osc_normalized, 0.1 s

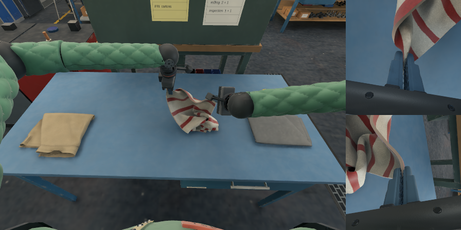R 667 -196 1004, 78 15 -60, 62 -4 79, 3. L 728 9 991, 16 -5 -99, -97 15 -17, 4. Base. Head 0 50. Camera 142 -2 1520, 64 0 -77, 0 -100 0

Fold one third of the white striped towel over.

[0.016, 0.005, 0.093, 0.031, 0.045, 0.043, 1.00, -0.045, 0.024, 0.107, -0.028, -0.031, 0.022, 1.00, 0.000, 0.000, 0.000, 0.000, 0.000]
